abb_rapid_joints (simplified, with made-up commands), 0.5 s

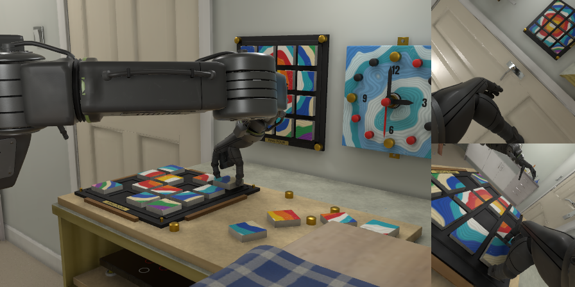R joints 91 39 -103 75 128 -60 -67, 565 -142 49, 0 0 -100, 0 100 0, 31, tips 13 8 105, 13 66 105, 6 38 53, -8 34 48, -18 34 43. L joints -21 53 22 129 21 -32 37, 500 379 130, 71 0 -71, -71 0 -71, 81, tips 13 10 103, 18 -89 104, 3 -90 105, -11 -90 102, -24 -88 86. Torso joints 627. Base. Camera -187 -801 344, 72 66 -21, 68 -74 -1
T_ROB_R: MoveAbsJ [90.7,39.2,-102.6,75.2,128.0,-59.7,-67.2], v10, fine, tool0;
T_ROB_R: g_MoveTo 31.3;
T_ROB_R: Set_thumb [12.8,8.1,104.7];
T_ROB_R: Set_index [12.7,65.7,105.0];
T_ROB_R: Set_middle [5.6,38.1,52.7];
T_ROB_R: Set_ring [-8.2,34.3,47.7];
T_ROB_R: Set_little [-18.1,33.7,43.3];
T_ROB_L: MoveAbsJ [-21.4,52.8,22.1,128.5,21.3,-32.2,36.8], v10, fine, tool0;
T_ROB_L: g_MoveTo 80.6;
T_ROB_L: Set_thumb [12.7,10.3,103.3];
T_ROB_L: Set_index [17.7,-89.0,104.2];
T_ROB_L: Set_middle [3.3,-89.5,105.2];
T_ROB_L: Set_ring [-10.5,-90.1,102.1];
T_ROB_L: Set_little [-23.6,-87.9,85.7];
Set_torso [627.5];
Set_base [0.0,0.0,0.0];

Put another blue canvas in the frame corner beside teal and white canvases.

T_ROB_R: MoveAbsJ [90.8,38.9,-103.9,74.7,128.9,-58.9,-68.3], v20, fine, tool0;
T_ROB_R: g_MoveTo 34.9;
T_ROB_R: Set_thumb [13.0,5.9,104.6];
T_ROB_R: Set_index [12.6,68.2,105.2];
T_ROB_R: Set_middle [5.6,38.2,52.6];
T_ROB_R: Set_ring [-8.2,34.4,47.5];
T_ROB_R: Set_little [-18.2,33.0,43.2];
T_ROB_L: MoveAbsJ [-21.4,53.1,22.3,128.7,21.5,-32.5,36.9], v10, fine, tool0;
Set_torso [624.9];
